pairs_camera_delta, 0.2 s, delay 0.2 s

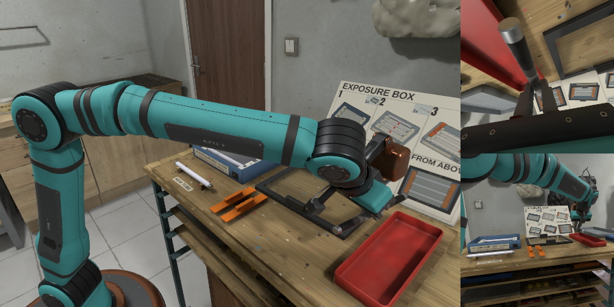R 294 119 585, 56 55 61, -47 -40 79, 15. Base. Camera 498, -6 -89 -46

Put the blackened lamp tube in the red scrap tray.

position x=+33 y=+44 z=-35 rotation rx=-2.4 ry=-10.6 rz=-5.2 grip=-15 | base forward=+0 left=+0 turn_left=+0.0
